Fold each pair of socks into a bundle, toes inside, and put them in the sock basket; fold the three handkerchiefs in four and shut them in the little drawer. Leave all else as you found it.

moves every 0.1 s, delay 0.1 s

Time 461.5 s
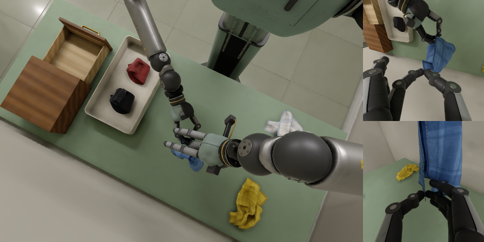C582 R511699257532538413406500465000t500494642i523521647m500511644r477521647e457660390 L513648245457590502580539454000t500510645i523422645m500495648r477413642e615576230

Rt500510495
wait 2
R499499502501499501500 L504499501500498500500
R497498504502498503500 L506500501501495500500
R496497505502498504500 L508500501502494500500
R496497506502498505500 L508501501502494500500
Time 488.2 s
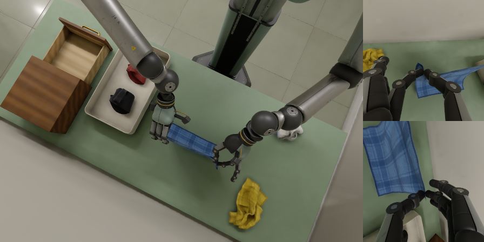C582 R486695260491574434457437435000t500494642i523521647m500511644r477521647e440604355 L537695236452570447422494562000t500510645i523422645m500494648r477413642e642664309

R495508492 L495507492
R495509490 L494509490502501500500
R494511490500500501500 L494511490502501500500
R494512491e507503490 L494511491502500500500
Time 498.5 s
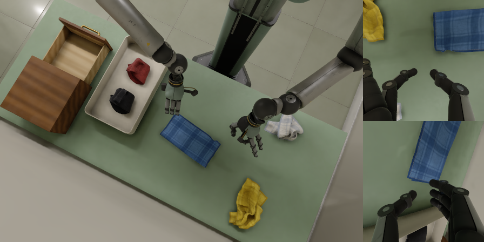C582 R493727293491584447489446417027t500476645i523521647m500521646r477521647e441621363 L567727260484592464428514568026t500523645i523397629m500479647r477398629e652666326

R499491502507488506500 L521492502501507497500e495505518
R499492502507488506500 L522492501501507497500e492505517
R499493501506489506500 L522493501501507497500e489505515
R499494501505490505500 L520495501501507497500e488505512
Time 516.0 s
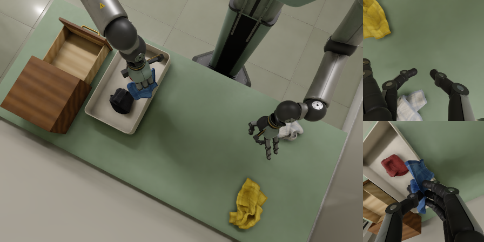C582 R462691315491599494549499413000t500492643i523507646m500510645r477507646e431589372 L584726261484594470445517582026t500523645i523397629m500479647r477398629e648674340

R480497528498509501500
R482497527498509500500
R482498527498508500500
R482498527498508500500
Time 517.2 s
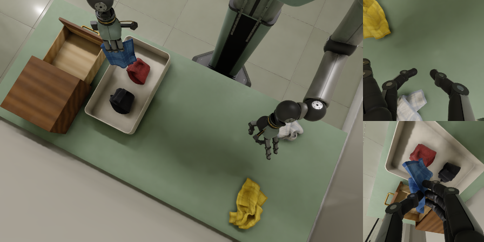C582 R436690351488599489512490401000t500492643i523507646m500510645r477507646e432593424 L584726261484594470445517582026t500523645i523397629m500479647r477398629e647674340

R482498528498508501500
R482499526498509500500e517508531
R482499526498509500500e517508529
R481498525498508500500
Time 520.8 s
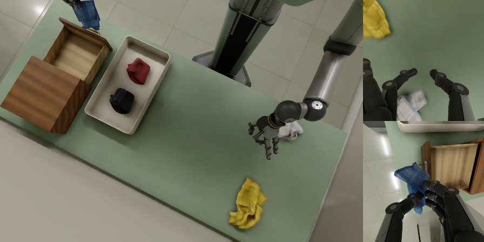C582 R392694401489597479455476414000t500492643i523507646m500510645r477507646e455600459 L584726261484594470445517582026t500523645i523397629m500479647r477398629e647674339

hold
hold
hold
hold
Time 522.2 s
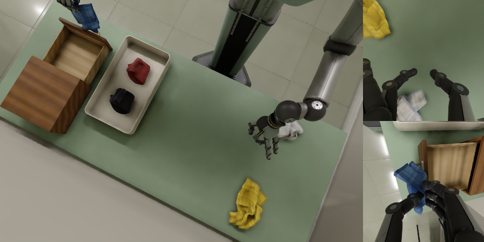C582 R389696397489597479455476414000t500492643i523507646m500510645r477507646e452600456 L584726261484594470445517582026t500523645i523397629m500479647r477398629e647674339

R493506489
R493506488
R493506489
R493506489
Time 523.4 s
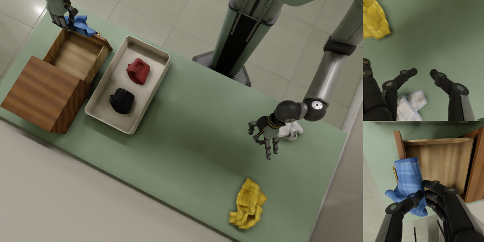C582 R379707382489597479455476414000t500492643i523507646m500510645r477507646e438596437 L584726261484594470445517582026t500523645i523397629m500479647r477398629e647674339

R496509491
R496509491
R496510490
R496510490
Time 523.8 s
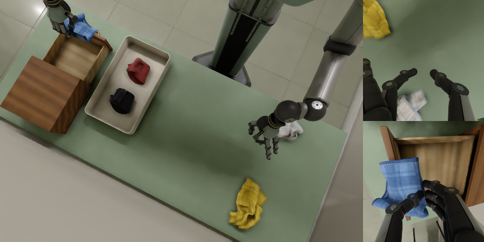C582 R377712378489597479455476414000t500492643i523507646m500510645r477507646e435596430 L584726261484594470445517582026t500523645i523397629m500479647r477398629e647674339

R496510490
R496510491e495508483
R497511492
R497511493500500500500
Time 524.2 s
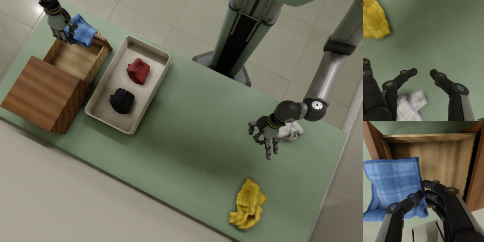C582 R374717373489597479455476414000t500492643i523507646m500510645r477507646e432598422 L584726261484594470445517582026t500523645i523397629m500479647r477398629e647674339

R496509491
R498509493
R499507494
R499505496
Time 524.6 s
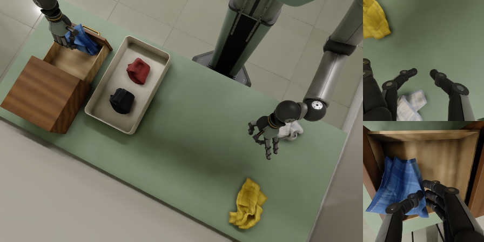C582 R373722370489597479455476414000t500492643i523507646m500510645r477507646e430601415 L584726261484594470445517582026t500523645i523397629m500479647r477398629e647674340

hold
hold
hold
hold
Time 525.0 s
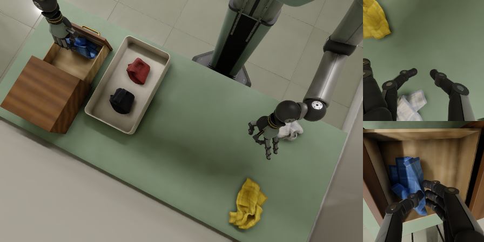C582 R372724369489597479455476414000t500492643i523507646m500510645r477507646e430602413 L584726261484594470445517582026t500523645i523397629m500479647r477398629e647674340

hold
R501499500
hold
hold
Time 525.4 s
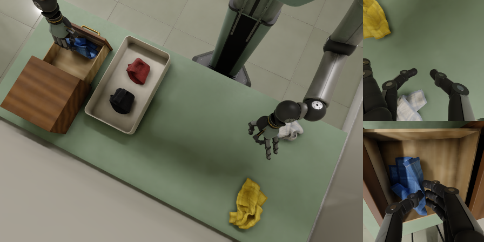C582 R372724369489597479455476414000t500492643i523507646m500510645r477507646e430602413 L584726261484594470445517582026t500523645i523397629m500479647r477398629e647674340

R500500498
R499502496
R498504494
R498505493
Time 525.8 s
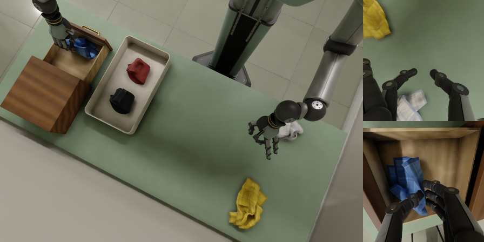C582 R371725368489597479455476414000t500492643i523507646m500510645r477507646e430603412 L584726261484594470445517582026t500523645i523397629m500479647r477398629e647674340

R497506491
R496507491
R496508492
R497508492
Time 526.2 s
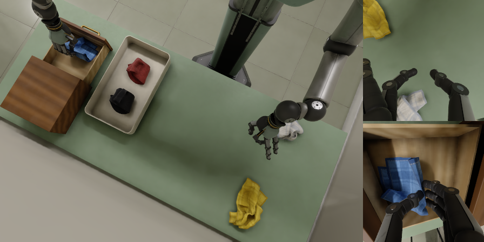C582 R369728364489597479455476414000t500492643i523507646m500510645r477507646e430606406 L584726261484594470445517582026t500523645i523397629m500479647r477398629e647674340

R497508492
R497508492
R497509491
R497508492
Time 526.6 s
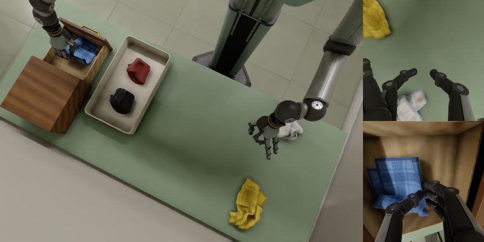C582 R367733360489597479455476414000t500492643i523507646m500510645r477507646e430611399 L584726261484594470445517582026t500523645i523397629m500479647r477398629e647674340

R497509492
R497509493
R498509493
R499508494500500501500
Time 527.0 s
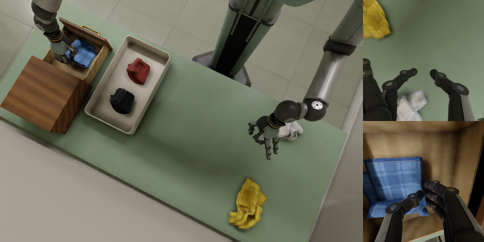C582 R365737357489597479455476414000t500492643i523507646m500510645r477507646e432618393 L584726261484594470445517582026t500523645i523397629m500479647r477398629e647674340

R500506496
R500503497
R500501499
hold
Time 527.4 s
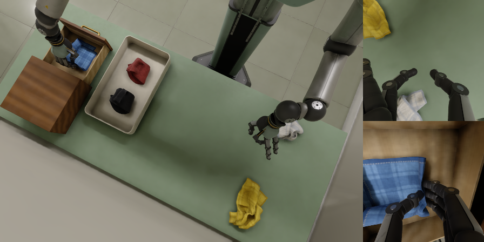C582 R365740355489597479455476414000t500492643i523507646m500510645r477507646e434623388 L584726261484594470445517582026t500523645i523397629m500479647r477398629e647674340

hold
hold
R501498500t500491502i500507500m500504501r500506500
R501497499t500486503i500510500m500509502r500510501
R501497498t500481502i500513500m500514501r500512500
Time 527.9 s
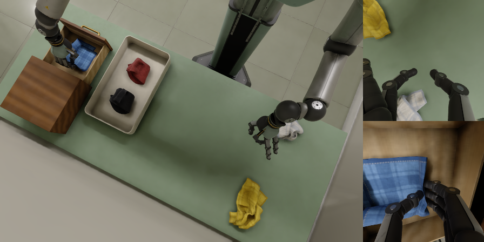C582 R364740355489597479455476414003t500490643i523509646m500510645r477510646e434623388 L584726261484594470445517582026t500523645i523397629m500479647r477398629e647674340

Rt500487501i500510500m500510501r500510500
R500497499t500495500m500505500r500506500
R500497499m500501500
hold
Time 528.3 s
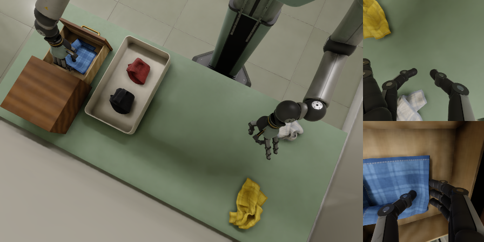C582 R364740354489597479455476414028t500476645i523521646m500522647r477521646e434623387 L584726261484594470445517582026t500523645i523397629m500479647r477398629e647674340

hold
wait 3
R502495500
R502492500
R501490500
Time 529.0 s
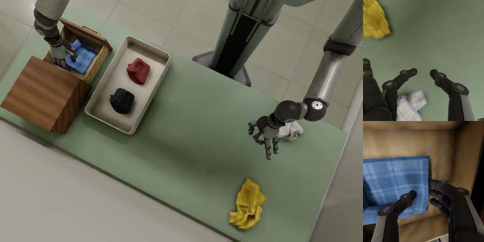C582 R364739354489597479455476414028t500477645i523521646m500522647r477521646e434623387 L584726261484594470445517582026t500523645i523397629m500479647r477398629e647674340

R501488500
R501486500
R502485501
R502485501
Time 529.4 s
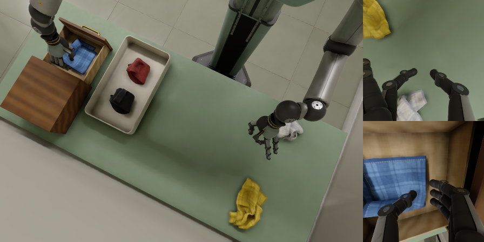C582 R364735353488597479455476414028t500477645i523521646m500522647r477521646e432618390 L584726261484594470445517582026t500523645i523397629m500479647r477398629e647674340

R502485502
R503486503
R504486504
R505486505
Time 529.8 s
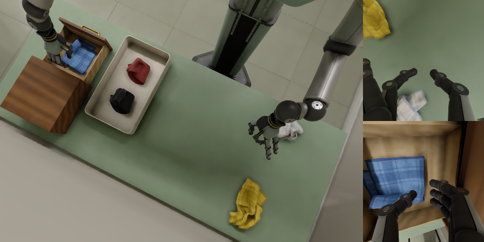C582 R364729354488597479455476414028t500477645i523521646m500522647r477521646e430612394 L584726261484594470445517582026t500523645i523397629m500479647r477398629e647674340

R506486505
R506486506
R506488506
R505491505
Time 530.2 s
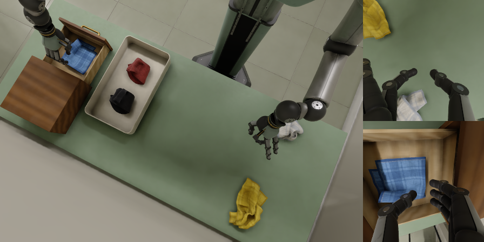C582 R366723356488597479455476414028t500477645i523521646m500522647r477521646e429606400 L584726261484594470445517582026t500523645i523397629m500479647r477398629e647674340

R504493503
R503495503
hold
hold
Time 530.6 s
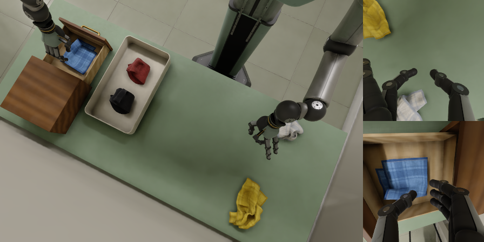C582 R367721358488597479455476414028t500477645i523521646m500522647r477521646e429604404 L584726261484594470445517582026t500523645i523397629m500479647r477398629e647674340

hold
Le493502506
Le482505517
Le476506523
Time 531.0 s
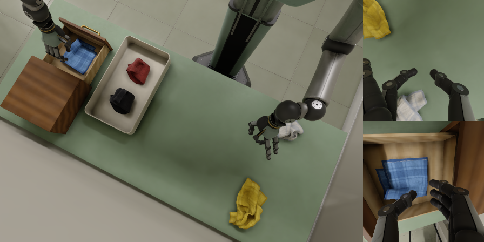C582 R367720358488597479455476414028t500477645i523521646m500522647r477521646e429604404 L584726260484594470445517582026t500523645i523397629m500479647r477398629e646674341

Le476505523
R501499500 Le480503520
Le484501517
Le487500516
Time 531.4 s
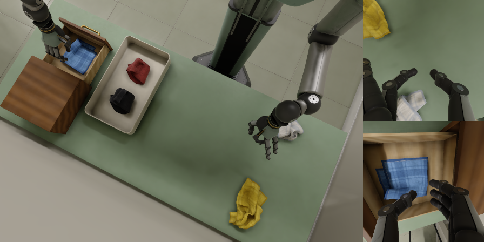C582 R367721358489597479455476414028t500477645i523521646m500522647r477521646e429604404 L583726261484594470445517582026t500523645i523397629m500479647r477398629e636676351

Le489499514
L502499501e490499512
Le492499510
R501496501 Lt500499500m500501500e493499507
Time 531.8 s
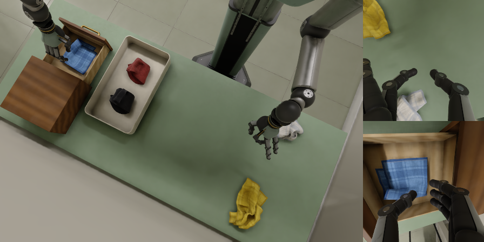C582 R367721358488597479455476414028t500477645i523521646m500522647r477521646e429604404 L583726261484594470445517582026t500523645i523397629m500479647r477398629e629676358

R502488501 L502500501500499500500
R503479500 L504500501501498500500
R505469500 L505499502502498499500t500499500
R507465500500500499500 L505499502502497499500
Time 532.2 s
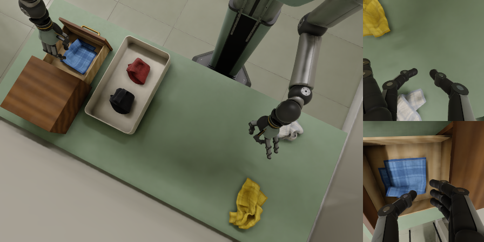C582 R368714358488597479455476414028t500477645i523521646m500522647r477521646e429601407 L584726261485594471443516581024t500522645i523397629m500480647r477398629e626676360

R511471499498501498500 L506500502502496500500
R514477497495502497500 L507501503503496500500
R520481496493503497500 L507500503503496500500
R526484494492503496500 L506500503503496500500
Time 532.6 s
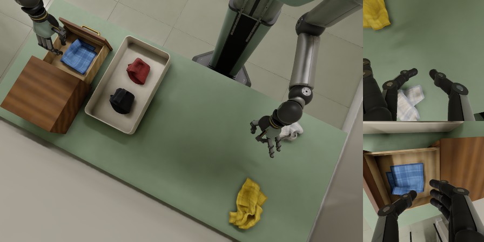C582 R372703357491596474453473416028t500477645i523521646m500522647r477521646e430596416 L587726262487596474439513578024t500522645i523397629m500480647r477398629e624676361

R533485491492503496500 L507501503503496499500
R538486488492503496500 L507502503503496499500
R543488486492503496500 L508502502503496500500
R546489485492503496500 L508501502503496500500
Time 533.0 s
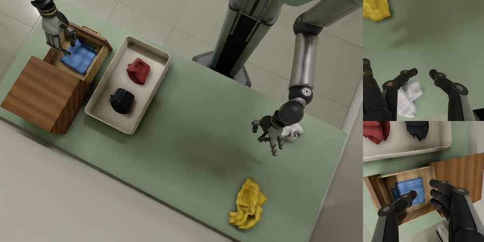C582 R387696352494593463447466422028t500477645i523521646m500522647r477521646e434595428 L589727263490597477434510575024t500522645i523397629m500480647r477398629e622676361

R547491485492503495500 L507501503503497499500
R547492484491503495500 L507502503503496499500
R547493483491503496500e510503515 L507502502503496500500
R547495482491503496500 L507502502503496500500
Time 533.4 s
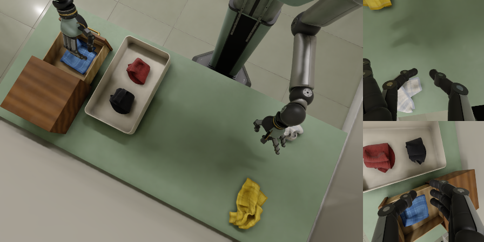C582 R407693344498588452441460430028t500477645i523521646m500522647r477521646e438594438 L592728264492598481430508571024t500522645i523397629m500480647r477398629e620676361

R544496481491503495500 L508503502503496499500
R542499483493503494500 L509503502503496499500
R538499483493503492500 L508503502503496500500
R537499482493503489500 L507503503503496500500
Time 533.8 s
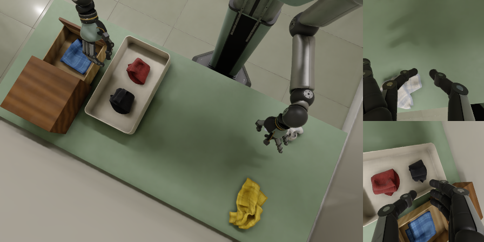C582 R426692336502582442435457438028t500477645i523521646m500522647r477521646e440595441 L595729265493599485426505567024t500522645i523397629m500480647r477398629e618676361

R536500482494503487500 L508503503503496499500
R537500482494502488500 L508503502503496499500
R537500483494503488500 L508503502503496500500
R537500483494503488500 L508503502502496500500
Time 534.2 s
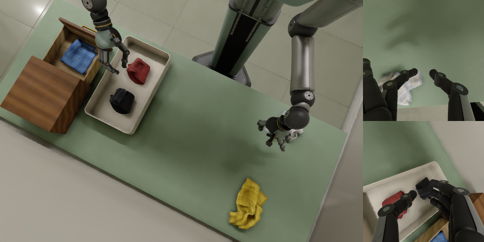C582 R442692327514574435425465444028t500477645i523521646m500522647r477521646e438595438 L598730266495599489422503562024t500522645i523397629m500480647r477398629e617676360

R537501482494503488500 L509504502502496499500
R538501482493503488500 L509505502502496499500
R537502483493503488500 L508506502502496499500
R537502483494503488500 L508507502503496499500
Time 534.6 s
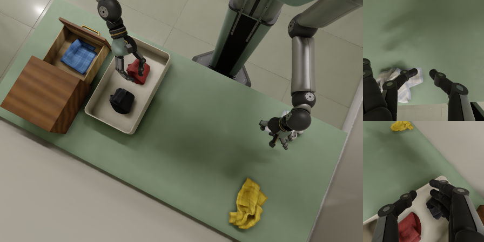C582 R458693319523564427417475451028t500477645i523521646m500522647r477521646e435597431 L601733267497600492418502557024t500522645i523397629m500480647r477398629e617676360

R538503482494503488500 L509508502503496499500
R538504482494503489500e494517476 L510508501502496499500
R537504482494503489500e496521475 L510510502502496499500
R538505483494503488500e497523471 L510510502502496500500
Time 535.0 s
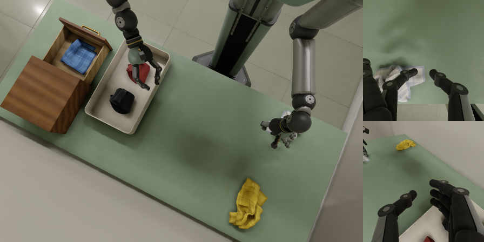C582 R474694311530553421411486457028t500477645i523521646m500522647r477521646e432602420 L605736267499600496415501552024t500522645i523397629m500480647r477398629e618677358

R536505483494503489500 L509509502502496500500
R532505485495502490500 L508509502502496499500
R525504488496502492500 L507507501
R519503492497502495500 L505505501501498500500
